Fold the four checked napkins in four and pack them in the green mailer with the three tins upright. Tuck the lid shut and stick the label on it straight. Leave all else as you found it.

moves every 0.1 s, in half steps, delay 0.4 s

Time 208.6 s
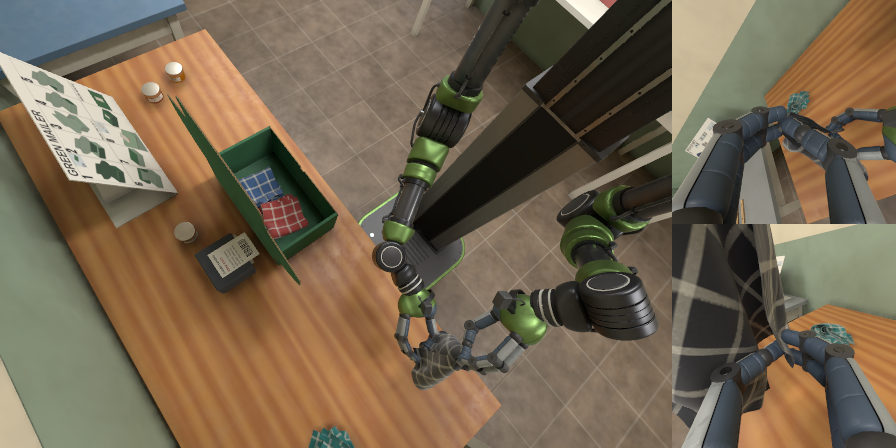C570 R569687236498517402400500502000t500494643i512506646m488507645e581646367 L575642238435550443492571570000t500505642i512494645m488493645e665648309

R497496512505502506500 L502500504504498503500
R491494522510502511500 L504500503507496506500
R485490534515502517500m500496499 L504502503511494508500
R479486539519502522500 L504502503511492510500
R475484545521504525500 L504502505514492511500
R473482546524504526500 L504504505515490513500
R474482548524504526500 L504504505515490513500
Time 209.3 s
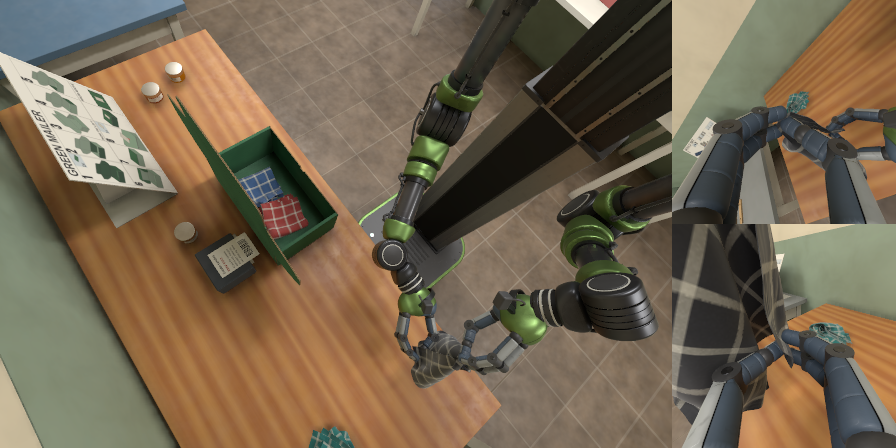C570 R568687238496520402400496503000t500495644i512506646m488507645e583647370 L575642238435550443490569572000t500505642i512494645m488493645e665648310

R476482547524504526500 L504506503515490513500
R477482544522504527500 L504506503515492513500
R478482543521504525500 L504506503514492511500
R479480541521504525500 L504506505514492511500
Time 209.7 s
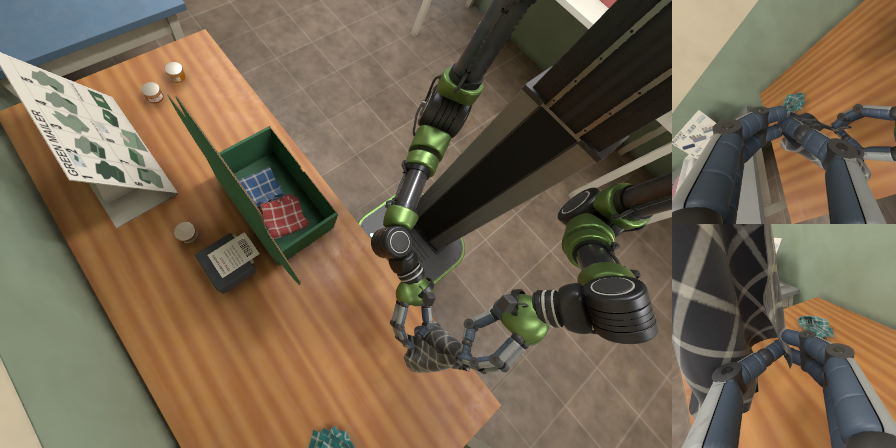C570 R564685245491531405402482503000t500494644i512506646m488507646e585648377 L576643239434550444482562576000t500505642i512494645m488493645e666648312

R479480541520502524500 L503506505514490511500
R480480538520502524500 L501508506514490511500
R481480540520504524500 L501510506512490512500
R481480540521504525500 L501510506512492512500
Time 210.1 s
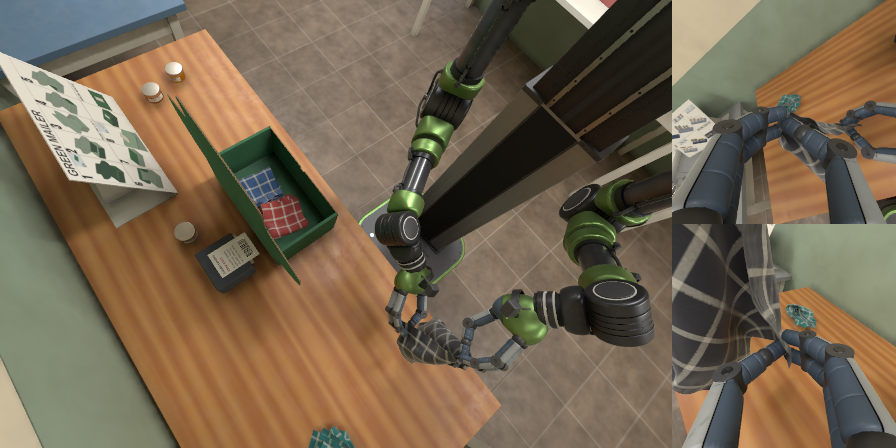C570 R560682252484541410406467502000t500494644i512506646m488507646e587649382 L576644239434551445474554580000t500505642i512494645m488493645e667647314

R481478540521504525500 L501512506512492512500
R482476537521504525500 L500512509514492511500
R484476536520504524500 L500514509514492511500
R485474534520504524500 L498512510514492511500
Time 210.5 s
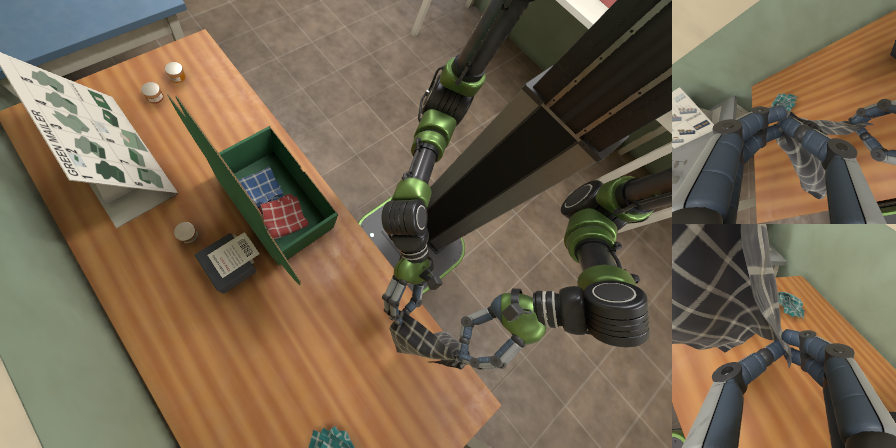C570 R556679259476549416411454498000t500495644i512506646m488507646e588649385 L576646239434551445466546582000t500505642i512494645m488493645e669647316

R486474535520504524500 L498514510514492511500
R488474535522502523500 L496516511514492511500
R488474535523502525500 L496516511514492511500
R487472533521502525500 L496516511512492512500
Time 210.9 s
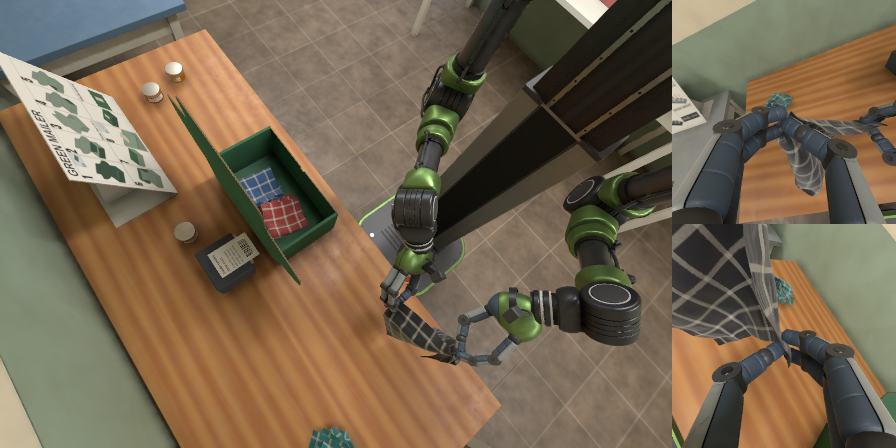C570 R553676265467554423418442494000t500495644i512506646m488507646e589649386 L576648240433551446460536584000t500505642i512494645m488493645e670646319

R487472533521504525500 L495516513512490512500
R489472532521504525500 L493518514515490513500
R489470534524504526500 L494520516515490513500
R488466535524504526500 L492520515516490515500
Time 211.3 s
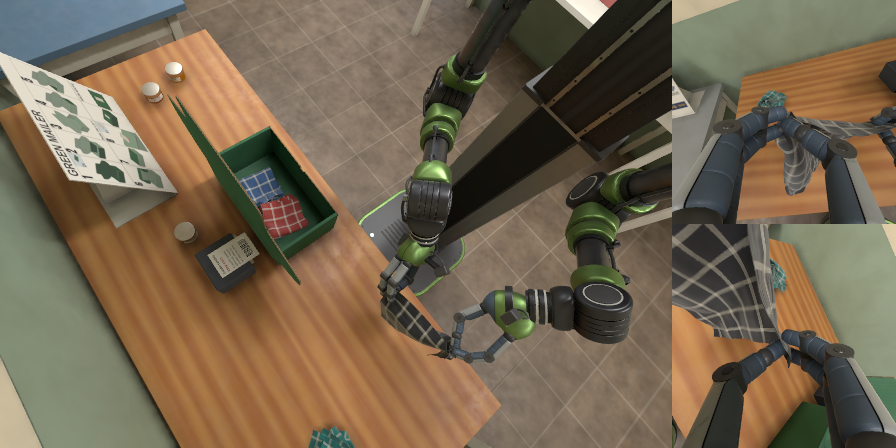C570 R550672271459558430427433487000t500495644i512506646m488507646e589649386 L575651242432551447454527585000t500505642i512494645m488493645e672645321

R488466535524504528500 L492524517516490515500
R489466532523504529500 L492522517515490513500
R490468531522504527500 L492520517515492513500
R493472528519504522500 L493518514513492509500
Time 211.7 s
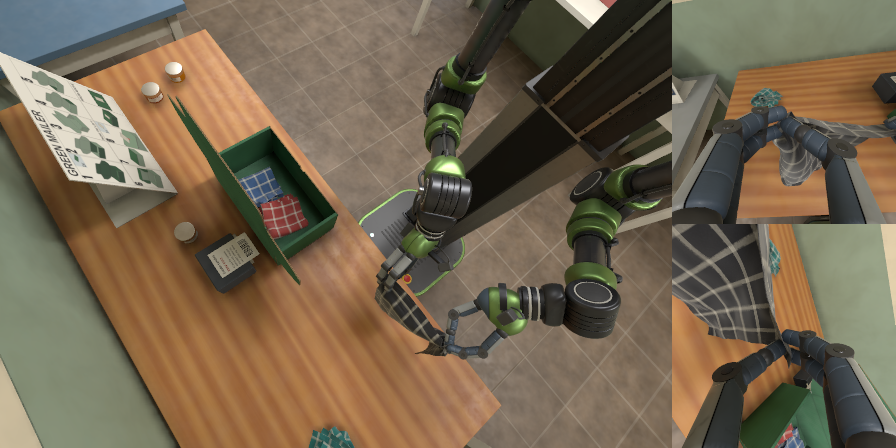C570 R548667276449560438437425479000t500495644i512506646m488507646e589649385 L574654244432550447447516584000t500505642i512494645m488493645e675644323

R495478522515502517500 L494514512511494508500
R496486515510502511500 L497510508
hold
hold
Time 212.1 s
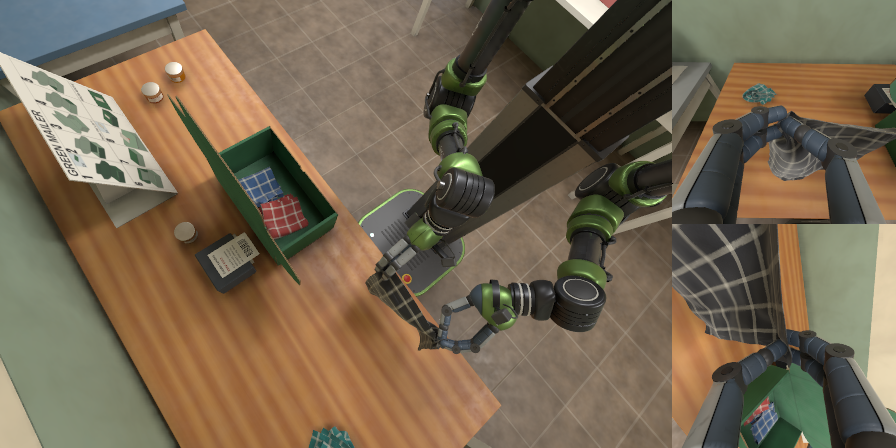C570 R546662282438558447449419470000t500495644i512506646m488507646e589649383 L572658246431550448442505581000t500505642i512494645m488493645e677643325

hold
hold
hold
hold
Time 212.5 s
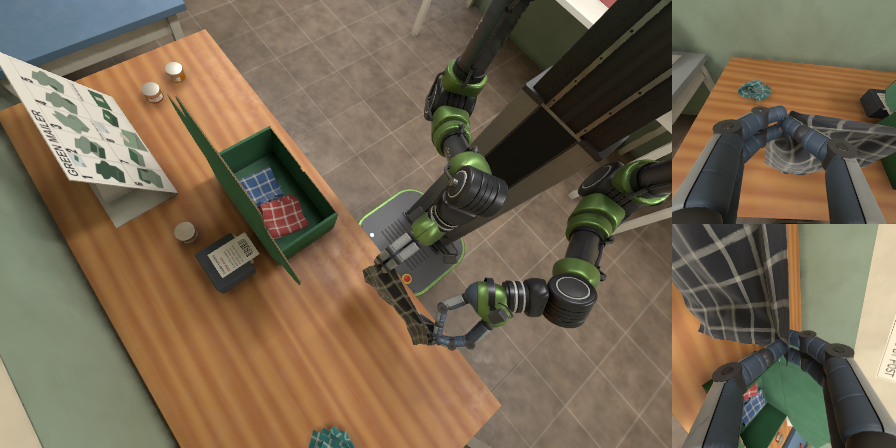C570 R545659284434557451454418466000t500495644i512506646m488507646e589649382 L572660247431550448440500580000t500505642i512494645m488493645e678643325

hold
hold
hold
hold
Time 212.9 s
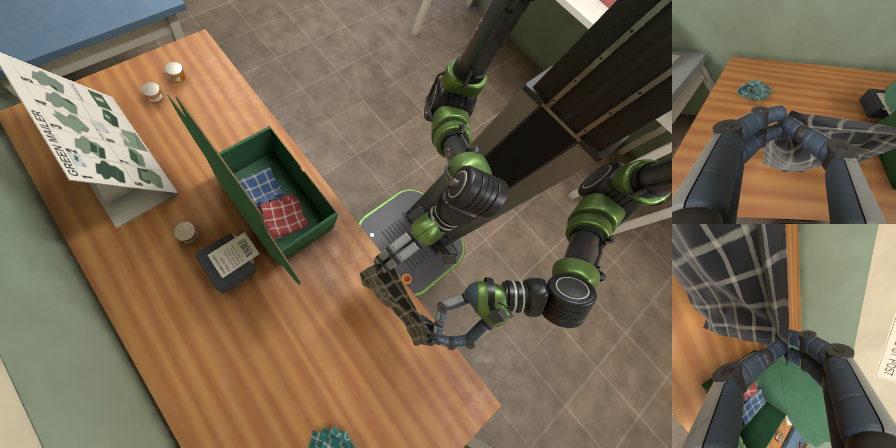C570 R545659284434557451454418466000t500495644i512506646m488507646e589649382 L572660247431550448440500580000t500505642i512494645m488493645e678643325

hold
hold
hold
hold
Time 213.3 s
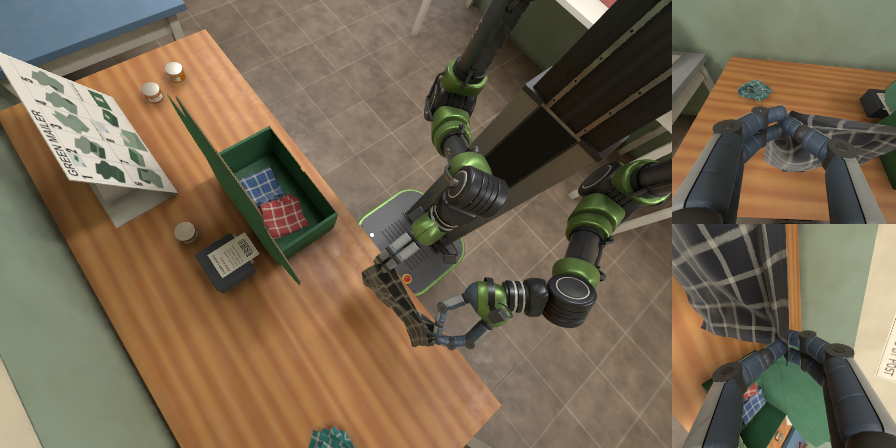C570 R545659284434557451454418466000t500495644i512506646m488507646e589649382 L572660247431550448440500580000t500505642i512494645m488493645e678643325

hold
B499501500
B493507500
B483518500
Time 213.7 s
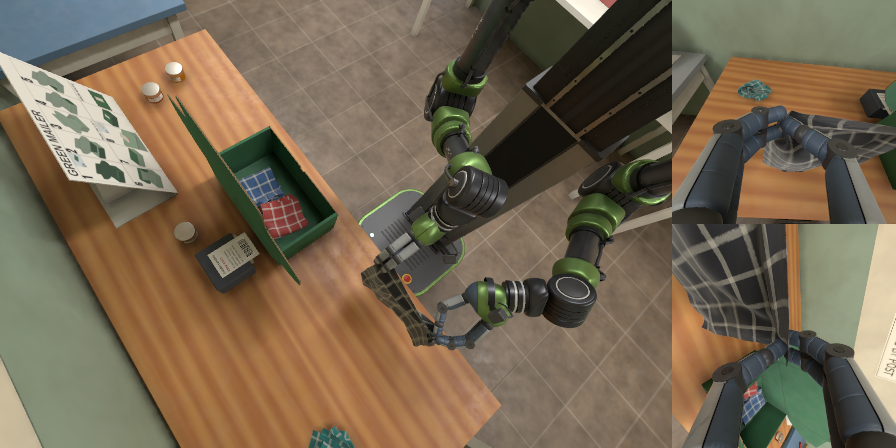C570 R545659284434557451454418466000t500495644i512506646m488507646e589649382 L572660247431550448440500580000t500505642i512494645m488493645e678643325

B473528500
B468532500
B470529500
B479521500
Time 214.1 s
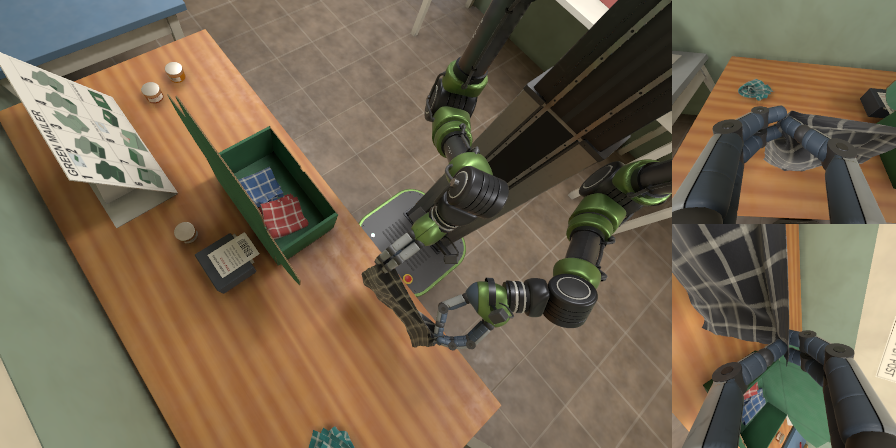C570 R547660283435558451453418466000t500495644i512506646m488507646e593649382 L574660247431550448440501580000t500505642i512494645m488493645e683643325

hold
L479502503
hold
hold
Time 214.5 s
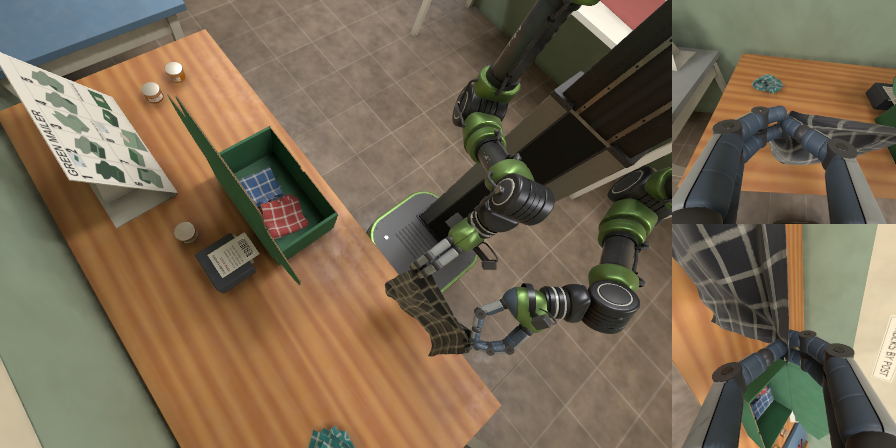C570 R568659280434557451455418466000t500495644i512506646m488507646e610649379 L595659244430549448440500580000t500505642i512494645m488493645e699643322

hold
hold
R513496500501500502500
hold
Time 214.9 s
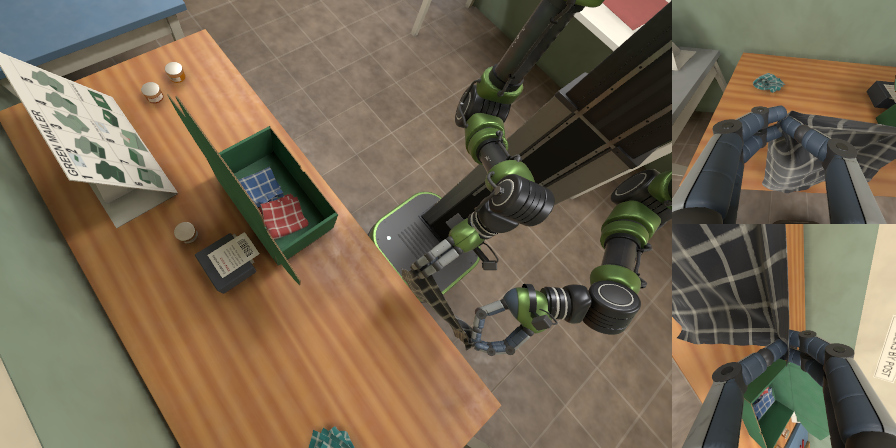C570 R564660281434558451453418466000t500495644i512506646m488507646e609649379 L590660245431550448441501580000t500505642i512494645m488493645e699643322

hold
hold
hold
hold
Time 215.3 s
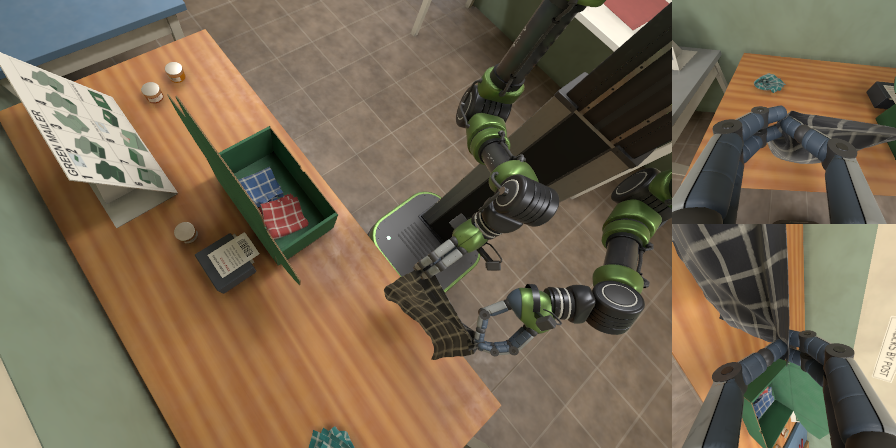C570 R567659281434557451454418466000t500495644i512506646m488507646e610649379 L594659244430550448440500580000t500505642i512494645m488493645e699643322

hold
hold
hold
hold
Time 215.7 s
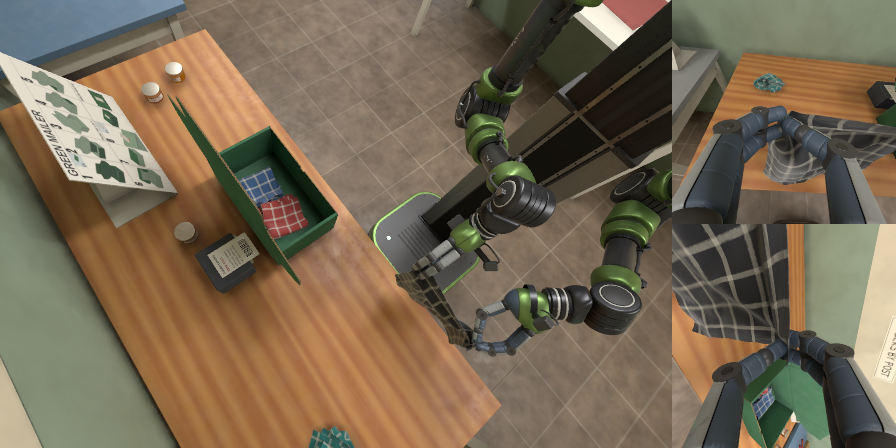C570 R565660281434557451454418466000t500495644i512506646m488507646e610649379 L592660244431550448440500580000t500505642i512494645m488493645e699643322

hold
R501502502 L501502502
R501514502e500516500 L501514502e500516500
R501530502e500532500 L501530502e500532500
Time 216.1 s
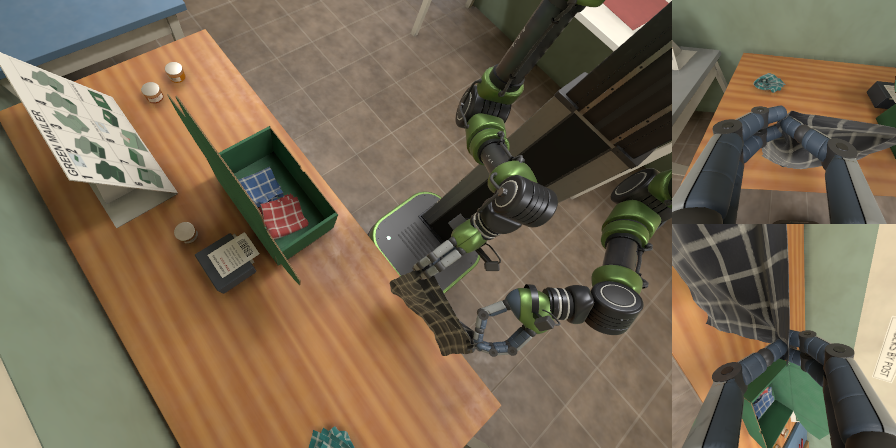C570 R566660281434557451454418466000t500495644i512506646m488507646e610649379 L593659244431550448440500580000t500505642i512494645m488493645e699643322

R501542502e500546500 L501542502e500546500
R501540502e500544500 L501538502e500544500
L501524502
hold
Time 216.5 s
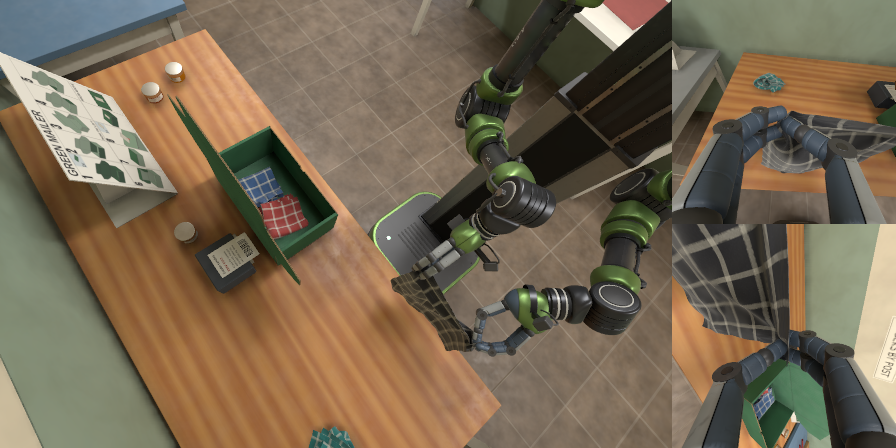C570 R566662281434557451454418466000t500495644i512506646m488507646e610651379 L593662244431550448440500580000t500505642i512494645m488493645e699645322

hold
hold
hold
hold
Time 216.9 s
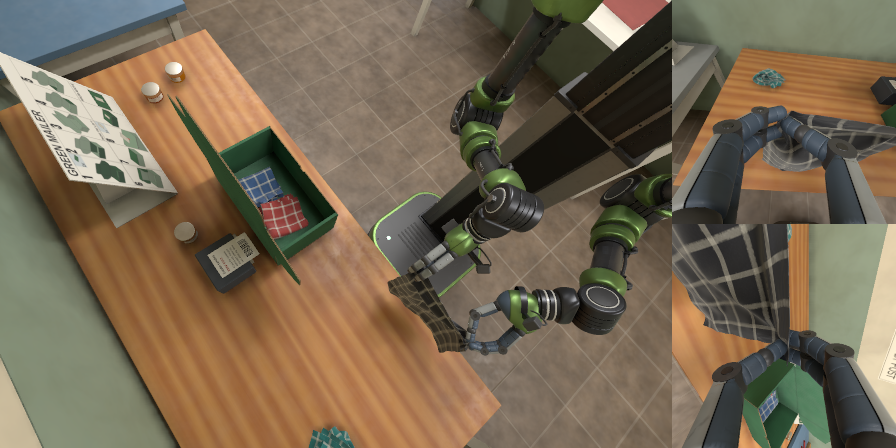C570 R566667281434557451454418466000t500495644i512506646m488507646e610656379 L592667244431550448440500580000t500505642i512494645m488493645e699650322

R501500502
hold
hold
hold
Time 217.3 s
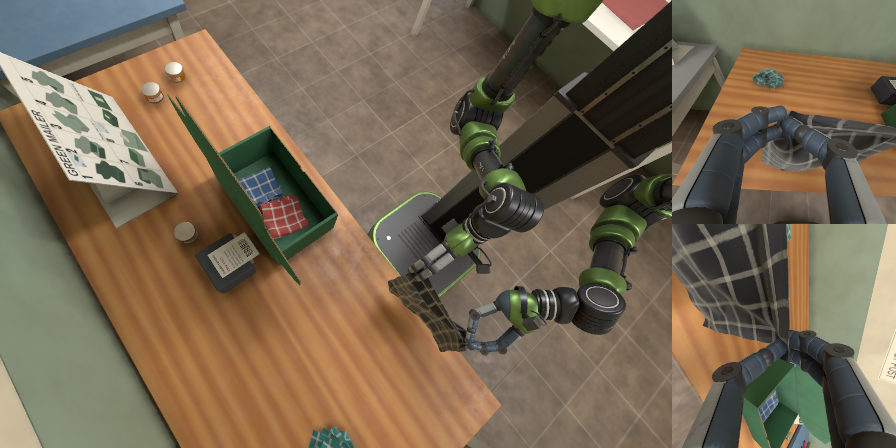C570 R566667281434557451454418466000t500495644i512506646m488507646e610656379 L593667244431550448440500580000t500505642i512494645m488493645e699650322

hold
hold
R503500505 L503500505
R506502522 L506502522504500494500
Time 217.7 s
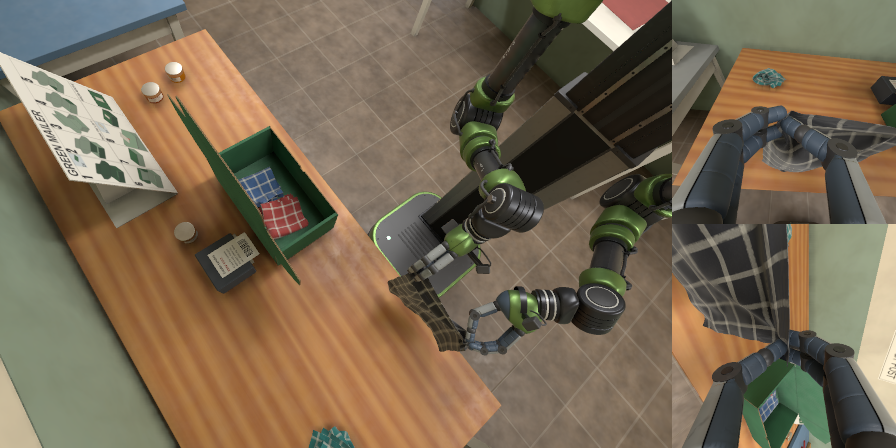C570 R566667281434557451454418466000t500495644i512506646m488507646e610656379 L593667244431550448440500580000t500505642i512494645m488493645e699650322

R512506543498500501500 L511504541509500487500
R516508566499500503500 L516506566516500482500
R519510582497500504500 L519508582518500478500
R520512588497500504500 L520508588519500475500
